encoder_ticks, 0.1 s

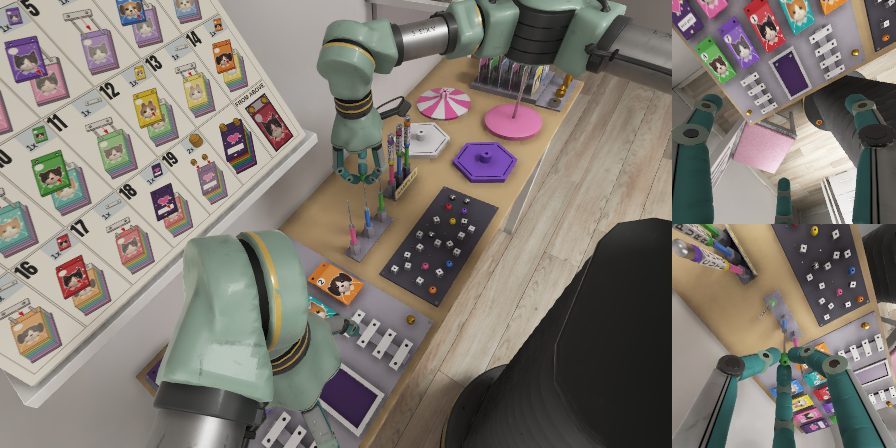R joints 94 16 -89 68 -125 113 75, 598 -87 201, 0 0 -100, -50 87 0, 11, tips 0 -13 147, 12 7 147, -11 7 147. L joints 109 56 -96 118 -114 114 -65, 420 270 257, 0 0 -100, 0 -100 0, 142, tips 0 82 147, 71 -41 147, -71 -41 147. Torso joints 343. Camera 282 303 699, 45 -42 -79, -79 -59 -14
3115,2231,1030,2823,628,3338,2903,11,0,-13,147,12,7,147,-11,7,147,3283,2680,957,3390,747,3350,1303,142,0,82,147,71,-41,147,-71,-41,147,343

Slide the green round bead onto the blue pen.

3090,2231,1031,2826,619,3316,2916,0,0,-9,145,6,3,144,-7,4,144,3283,2680,957,3390,747,3350,1303,142,0,82,147,71,-41,147,-71,-41,147,343
